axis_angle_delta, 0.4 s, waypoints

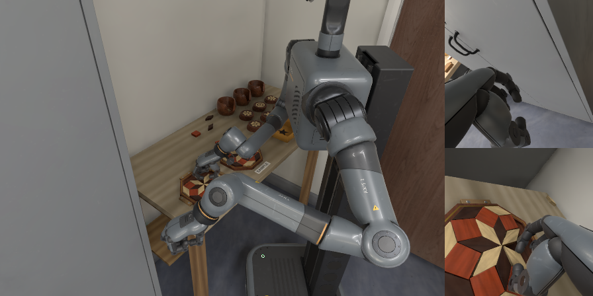R 418 -75 18, 1 0 -100, 100 -8 1, 8, tips 17 28 108, 25 62 110, 6 45 64, -14 42 57. L 446 364 172, 0 1 -100, -98 -18 -1, 13, tips 17 -26 108, 26 -67 109, 6 -44 74, -13 -40 67. Base. Camera 331 872 868, 2 -80 -59, -100 -1 -1

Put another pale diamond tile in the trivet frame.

right position: 0.0 0.0 0.0; gripper: 1.3; thumb: 0.0 -0.4 0.0; index: 0.0 0.4 0.0; middle: 0.0 0.0 0.0; ring: 0.0 -0.1 0.0
left position: 0.0 0.0 0.0; gripper: 1.3; thumb: 0.0 0.0 0.0; index: 0.0 0.0 0.0; middle: 0.0 0.0 0.0; ring: 0.0 0.0 0.0
base: 0.0 0.0 0.0
